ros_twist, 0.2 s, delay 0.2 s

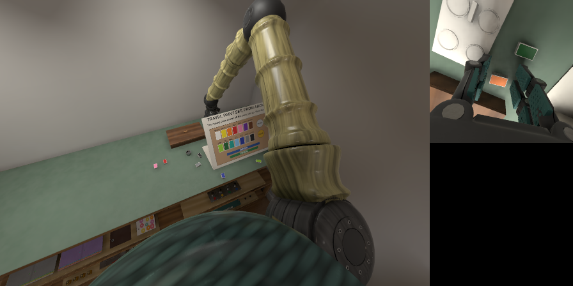R 768 -449 31, -1 0 -100, -100 -3 1, 44. Base. Head -33 48. Camera 116 -44 726, 56 -37 -74, -55 -83 0

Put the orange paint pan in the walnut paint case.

twist: {linear: {x: 0.000, y: 0.000, z: 0.000}, angular: {x: 0.00, y: 0.00, z: 0.00}}
gripper: {position: 0.044}
cmd_vel: {linear: {x: 0.000, y: 0.000}, angular: {z: 0.00}}
head: {pan: 0.00, tilt: 0.00}
